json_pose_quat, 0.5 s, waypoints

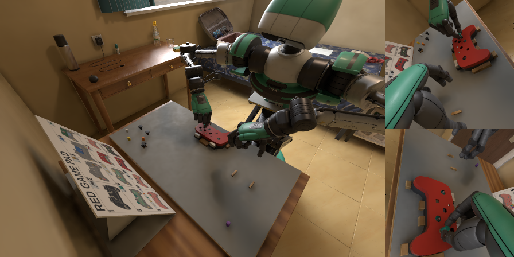R 455 -151 71, 0 0 -100, 51 86 0, 0, tips 15 37 125, 16 58 125, 6 45 63, -11 43 55, -22 42 51. L 503 73 117, 0 0 -100, -16 99 0, 78, tips 15 0 124, 24 -93 125, 6 -94 125, -10 -40 66, -21 -39 60. Base. Camera 913 213 564, -54 -52 -67, -68 73 -2
{"right": {"position": [0.455, -0.151, 0.071], "rotation": [0.001, -0.265, -0.964, -0.001], "gripper": 0.000, "thumb": [0.015, 0.037, 0.125], "index": [0.016, 0.058, 0.125], "middle": [0.006, 0.045, 0.063], "ring": [-0.011, 0.043, 0.055], "little": [-0.022, 0.042, 0.051]}, "left": {"position": [0.503, 0.073, 0.117], "rotation": [0.001, -0.082, 0.997, 0.001], "gripper": 0.078, "thumb": [0.015, 0.000, 0.124], "index": [0.024, -0.093, 0.125], "middle": [0.006, -0.094, 0.125], "ring": [-0.010, -0.040, 0.066], "little": [-0.021, -0.039, 0.060]}, "base": [0.000, 0.000, 0.000]}

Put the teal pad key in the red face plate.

{"right": {"position": [0.455, -0.151, 0.069], "thumb": [0.016, 0.047, 0.121], "index": [0.017, 0.049, 0.122], "ring": [-0.010, 0.042, 0.056], "little": [-0.022, 0.042, 0.050]}, "left": {"rotation": [0.000, -0.081, 0.997, 0.003], "middle": [0.006, -0.093, 0.125]}}
